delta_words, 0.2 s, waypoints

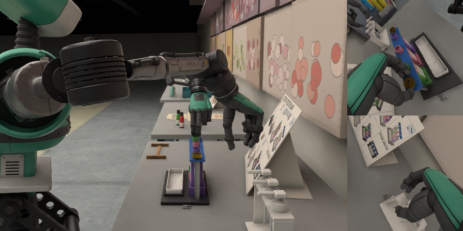R 161 233 923, 0 100 0, 87 0 50, 38, tips 15 20 125, 24 74 125, 7 74 126, -10 40 66, -22 40 59. L 73 289 1307, 0 100 0, 0 0 100, 32, tips 15 -24 124, 24 -70 125, 7 -72 126, -10 -43 56, -22 -42 51. Base. Camera 1297, 0 17 98, 100 1 0

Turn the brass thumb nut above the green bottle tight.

R left 1 up 1 away 1 tipaway 0t500500500m500500500r500500500l500500500 L left 2 up 4 away 1 ccw 28 open 1t500501500i500501500m500501500r500501502l500501501 B500500500
